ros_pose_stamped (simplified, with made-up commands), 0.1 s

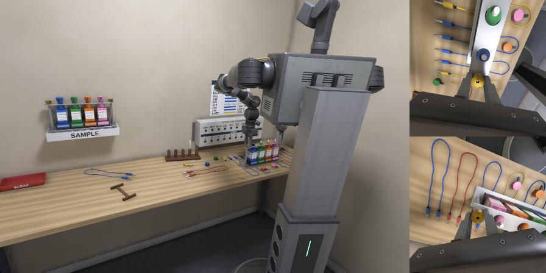R 617 -176 961, 0 0 -100, -82 57 0, 27. L 500 99 961, 0 1 -100, -92 -38 0, 27. Base. Camera -844 519 1477, 94 -9 -33, -8 -100 5
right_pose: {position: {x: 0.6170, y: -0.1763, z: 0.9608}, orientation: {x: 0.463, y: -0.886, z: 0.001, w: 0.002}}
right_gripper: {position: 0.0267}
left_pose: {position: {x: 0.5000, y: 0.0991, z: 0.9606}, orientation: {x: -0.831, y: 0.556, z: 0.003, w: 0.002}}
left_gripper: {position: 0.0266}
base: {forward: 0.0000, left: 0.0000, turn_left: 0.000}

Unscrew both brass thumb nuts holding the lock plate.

right_pose: {position: {x: 0.6169, y: -0.1773, z: 0.9605}, orientation: {x: 0.689, y: -0.724, z: 0.002, w: 0.002}}
right_gripper: {position: 0.0004}
left_pose: {position: {x: 0.4998, y: 0.0982, z: 0.9604}, orientation: {x: -0.952, y: 0.305, z: 0.003, w: 0.001}}
left_gripper: {position: 0.0005}
